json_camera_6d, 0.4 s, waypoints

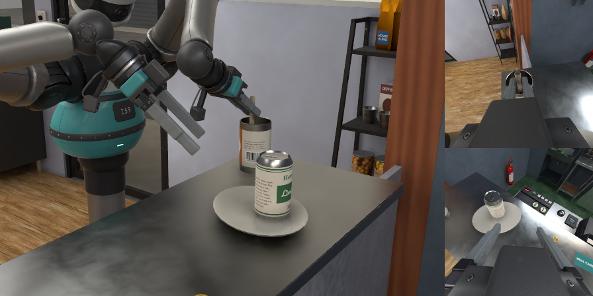R -45 -16 880, 69 71 18, -6 30 -95, 80. L 64 -82 1209, 51 37 78, 77 21 -60, 14. Camera 1679, 1 -95 -31
{"right": {"position": [-0.045, -0.016, 0.880], "rotation": [0.726, -0.642, -0.246, -0.058, 0.300, -0.952], "gripper": 0.080}, "left": {"position": [0.064, -0.082, 1.209], "rotation": [0.389, -0.904, 0.175, 0.768, 0.214, -0.603], "gripper": 0.014}}

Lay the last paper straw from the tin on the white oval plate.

{"right": {"position": [-0.045, -0.016, 0.880], "rotation": [0.726, -0.642, -0.246, -0.058, 0.300, -0.952], "gripper": 0.080}, "left": {"position": [0.064, -0.082, 1.209], "rotation": [0.391, -0.903, 0.177, 0.768, 0.214, -0.604], "gripper": 0.008}}
